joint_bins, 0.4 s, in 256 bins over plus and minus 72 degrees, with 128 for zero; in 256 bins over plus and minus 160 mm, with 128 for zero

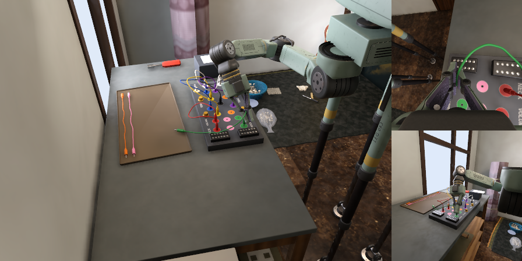R joints 90 81 -75 129 127 -97 -49, 489 -47 75, -26 52 -81, 97 13 -22, 0. Torso joints 576. Base. Camera 782 781 728, -10 -77 -63, -98 17 -5

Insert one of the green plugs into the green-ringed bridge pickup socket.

128 127 127 128 127 128 128 0 128 128 128 128
